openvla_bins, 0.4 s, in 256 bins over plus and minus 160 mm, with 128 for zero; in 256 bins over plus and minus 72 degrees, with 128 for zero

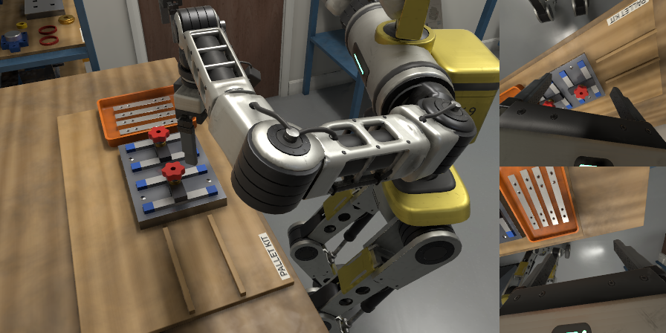R -201 -354 1105, 0 75 66, -37 -62 69, 110. L -81 -52 792, -1 75 67, -34 63 -70, 110. Base. Camera 1520, 0 -75 -67

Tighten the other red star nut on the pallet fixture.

128 128 128 128 128 128 255 142 121 118 128 123 123 255 128 128 128
